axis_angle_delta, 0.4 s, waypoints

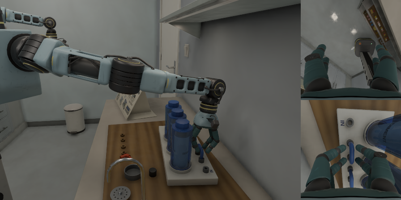R 364 -663 85, -19 3 -98, -57 81 14, 21, tips 18 -18 131, 19 19 131, -19 19 131, -19 -18 131. L 448 318 325, 0 0 -100, 0 -100 0, 112, tips 19 66 131, 19 -66 131, -19 -66 131, -19 66 131. Base. Camera -249 -842 470, 79 52 -32, 55 -84 0

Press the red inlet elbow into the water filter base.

right position: 0.3 -0.6 7.7; rotation: -0.18 -0.06 -0.98 17.7; gripper: 2.5; thumb: 0.0 -0.3 0.0; index: 0.0 0.3 0.0; middle: 0.0 0.3 0.0; ring: 0.0 -0.3 0.0
left position: 0.0 0.0 0.0; rotation: -0.97 -0.24 0.01 0.1
base: 0.0 0.0 0.0
